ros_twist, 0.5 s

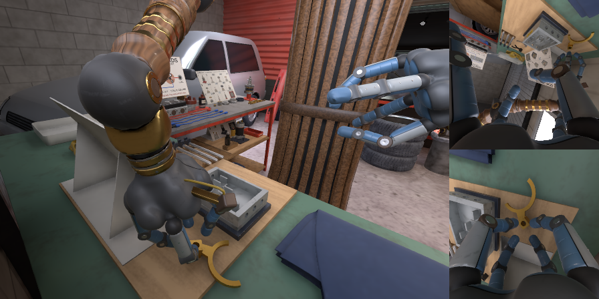R 667 -92 83, -27 5 -96, 71 -67 -23, 40, tips 0 -30 179, 30 0 179, 0 30 179, -29 0 179. L 417 96 294, 5 -86 -51, 36 49 -79, 37, tips 0 30 178, 142 0 161, 0 -26 178, -142 0 161. Base. Camera 876 114 395, -77 -48 -42, -54 84 3

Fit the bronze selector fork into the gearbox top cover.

right_twist: {linear: {x: -0.013, y: 0.003, z: -0.043}, angular: {x: -0.07, y: 0.02, z: -0.02}}
right_gripper: {position: 0.040}
right_thumb: {thumb_x: 0.000, thumb_y: 0.000, thumb_z: 0.000}
right_index: {index_x: 0.000, index_y: 0.000, index_z: 0.000}
right_middle: {middle_x: 0.000, middle_y: 0.000, middle_z: 0.000}
right_ring: {ring_x: 0.000, ring_y: 0.000, ring_z: 0.000}
left_twist: {linear: {x: 0.000, y: 0.000, z: 0.000}, angular: {x: 0.00, y: 0.00, z: 0.00}}
left_gripper: {position: 0.040}
left_thumb: {thumb_x: 0.000, thumb_y: 0.000, thumb_z: 0.000}
left_index: {index_x: 0.000, index_y: 0.000, index_z: 0.000}
left_middle: {middle_x: 0.000, middle_y: -0.002, middle_z: 0.001}
left_ring: {ring_x: 0.000, ring_y: 0.000, ring_z: 0.000}
cmd_vel: {linear: {x: 0.000, y: 0.000}, angular: {z: 0.000}}
